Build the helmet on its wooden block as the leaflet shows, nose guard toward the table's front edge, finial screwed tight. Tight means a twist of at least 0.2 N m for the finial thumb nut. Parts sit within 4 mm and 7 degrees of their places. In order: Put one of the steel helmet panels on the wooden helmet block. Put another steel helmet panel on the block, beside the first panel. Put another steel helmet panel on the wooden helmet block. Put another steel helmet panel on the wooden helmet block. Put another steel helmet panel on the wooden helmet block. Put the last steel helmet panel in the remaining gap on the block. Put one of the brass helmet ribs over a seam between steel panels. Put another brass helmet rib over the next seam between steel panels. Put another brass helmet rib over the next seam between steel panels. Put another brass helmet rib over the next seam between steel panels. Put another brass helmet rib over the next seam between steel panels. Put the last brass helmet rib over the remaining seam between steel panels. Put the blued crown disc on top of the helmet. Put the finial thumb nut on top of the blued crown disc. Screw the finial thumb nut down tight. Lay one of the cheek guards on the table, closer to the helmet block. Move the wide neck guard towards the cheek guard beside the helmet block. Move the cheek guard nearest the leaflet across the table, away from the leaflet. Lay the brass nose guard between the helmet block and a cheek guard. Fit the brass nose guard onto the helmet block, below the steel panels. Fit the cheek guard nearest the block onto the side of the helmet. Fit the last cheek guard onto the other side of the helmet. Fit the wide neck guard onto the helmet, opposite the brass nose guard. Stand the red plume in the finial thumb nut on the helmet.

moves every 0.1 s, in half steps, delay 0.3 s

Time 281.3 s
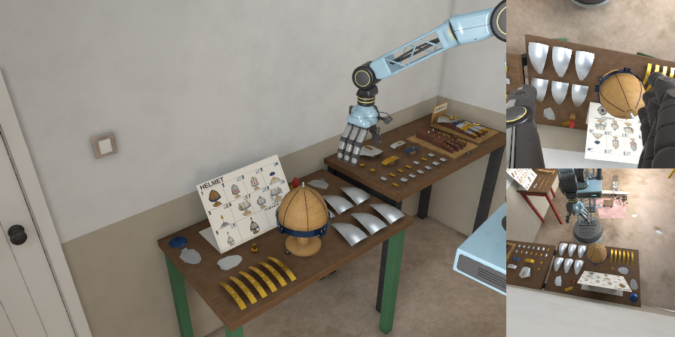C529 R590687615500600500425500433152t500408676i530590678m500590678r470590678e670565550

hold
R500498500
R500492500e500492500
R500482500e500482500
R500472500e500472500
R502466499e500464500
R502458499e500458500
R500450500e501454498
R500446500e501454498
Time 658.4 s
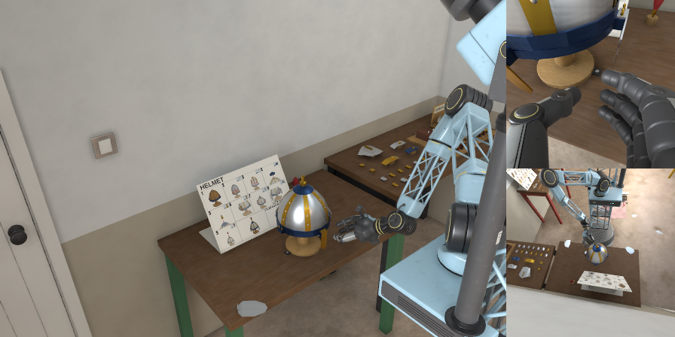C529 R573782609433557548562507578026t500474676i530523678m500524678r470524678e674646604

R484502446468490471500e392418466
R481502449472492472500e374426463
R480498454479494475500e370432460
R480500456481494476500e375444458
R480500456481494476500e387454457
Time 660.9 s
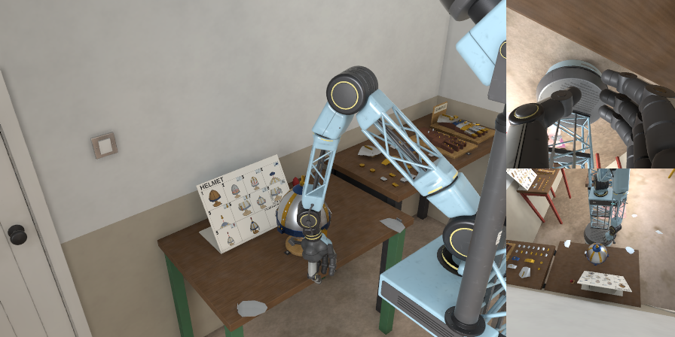C529 R545786559518598502550489586026t500474676i530523678m500524678r470524678e563606546

R437506448529488476500e428544422
R430508438535486476500e424556416
R422510430541482477500e421568413
R421512428546478480500e421582413
R426514432549476483500e427590418
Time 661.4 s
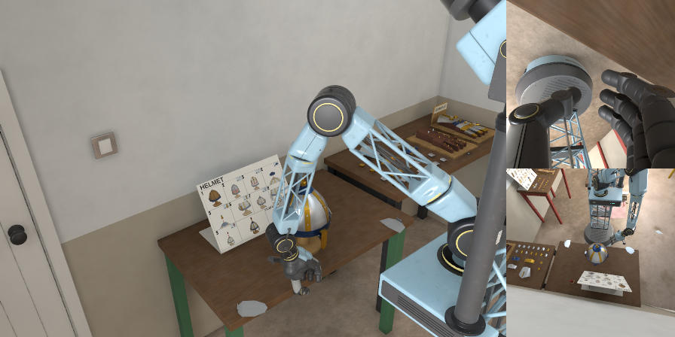C529 R531786548536590523538463585026t500474676i530523678m500524678r470524678e546613528

R436514438546476488500e436588405
R445514446546476492500e445582384
R448512450546476494500
R449514454548474496500
R450514457549472498500
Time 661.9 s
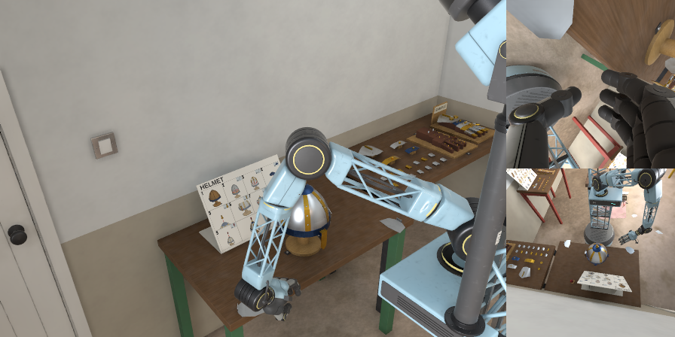C529 R512789532540568562516429568026t500474676i530523678m500524678r470524678e528633507

R453514461549470499500
R455514464552468501500
R458516467552466503500
R465516470550468503500e509612384
R471514475546470502500e515608399
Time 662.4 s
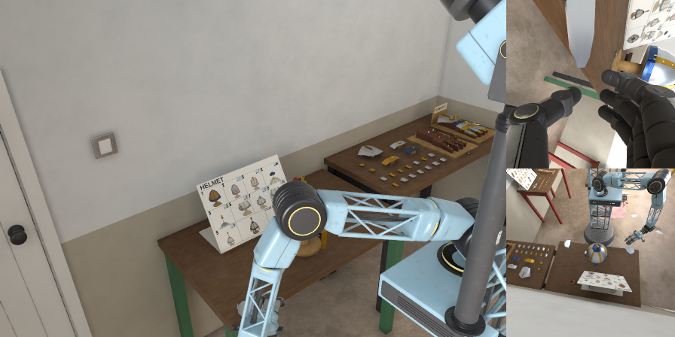C529 R498791522524534591502406535026t500474676i530523678m500524678r470524678e519655475

R479512483535476501500
R487510491525482502500
R494506500515490500500
hold
R501500502502498499500
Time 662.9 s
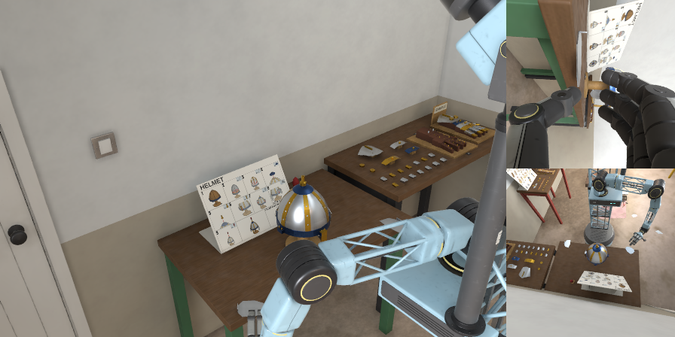C529 R489793515500498600500400498026t500474676i530523678m500524678r470524678e521681450

hold
hold
R500500500
R501502502
R499512513
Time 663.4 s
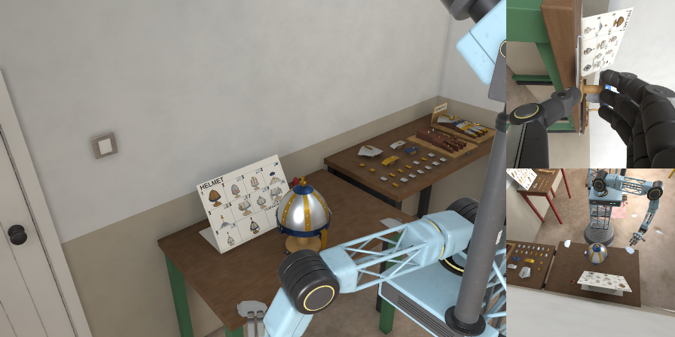C529 R489793515497493600500400493026t500474676i530523678m500524678r470524678e522686447

R498522525502500499500
R499526535
R499524535502498501500
R499514535
R498506532
R497498530
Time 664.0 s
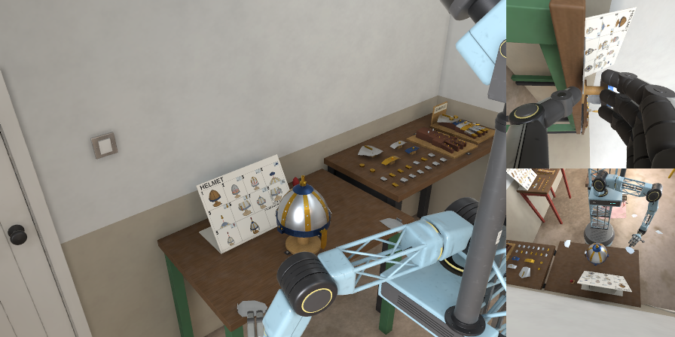C529 R489797519497492600500400492026t500474676i530523678m500524678r470524678e521691449

R499498527
R501498518
Rt500501500i500499500m500499500r500498500
Rt500504500i500495500m500496500r500495500
Rr500495500
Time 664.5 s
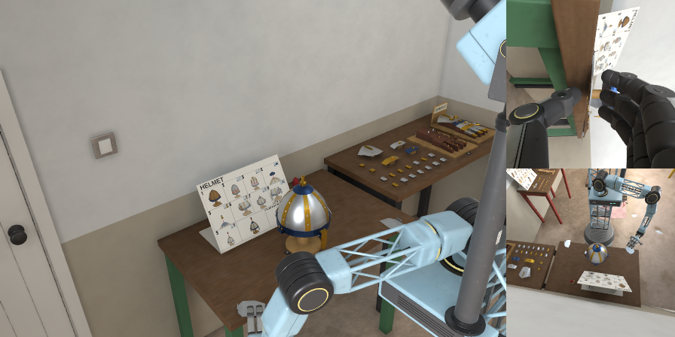C529 R488799527496492600501400492025t500475675i530523678m500524678r470524678e519693452

Rt500503501i500495500m500496500r500495500
Rt500503501i500495500m500496500r500495500
Rt500503501i500495500m500496500r500495500
Rt500504500i500495500m500496500r500495500
Rt500505500i500495500m500496500r500494500
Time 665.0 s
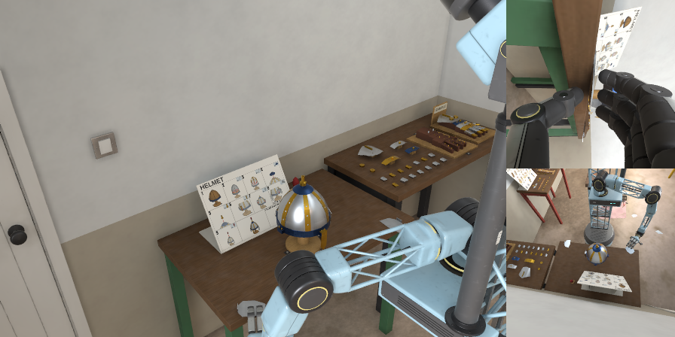C529 R488799527496492600500400492019t500478675i530519678m500520678r470519678e519692453

Rt500505500i500495500m500496500r500494500
Rt500505500i500495500m500496500r500494500
Rt500505500i500499500m500495500r500495500
Rt500505500m500495500
Rt500506499m500495500
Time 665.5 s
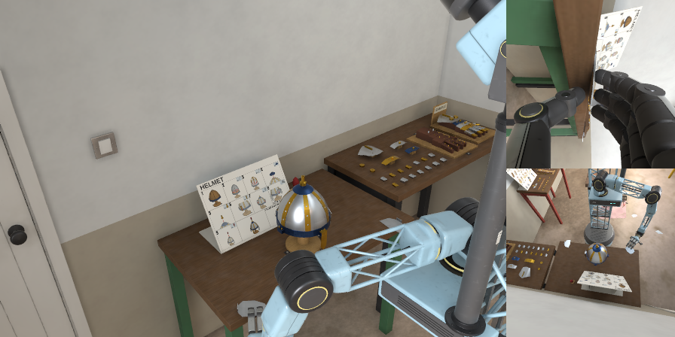C529 R489799527496493600500400493011t500480676i530512678m500514678r470511678e519692453

Rt500506500m500501500
R496494509t500506500m500501500
R496488507t500505500
R498478507t500503500i500499500m500499500r500499500
R496466501t500504498i500497499m500496499r500497499
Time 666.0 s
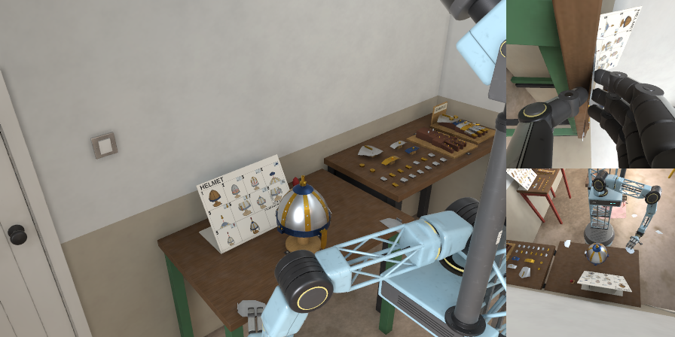C529 R489799527496492600500400492002t500485676i530512678m500510679r470507678e519692453

R497458497t500508496i500494498m500494498r500495498e505468486
R498460492t500513494i500492497m500492497r500493497
R503468487t500509496i500496498m500494497r500495498
R502478491t500509496i500497499m500492497
Rt500510496r500495498
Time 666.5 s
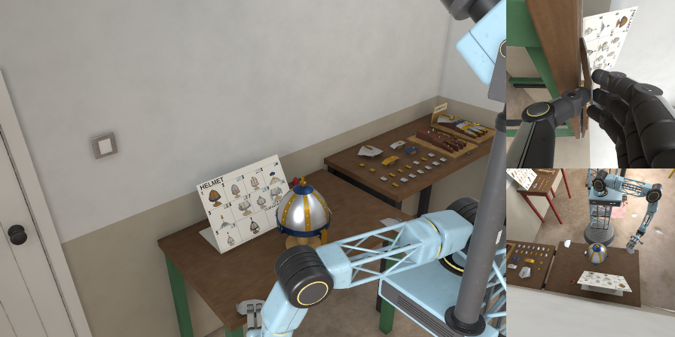C529 R488793527496492600500400492000t500488676i530509678m500511678r470505678e520687452

Rt500511495i500496499m500491497
R500500500t500512494i500496498m500490496r500494497
hold
Ri500496498
R501498502
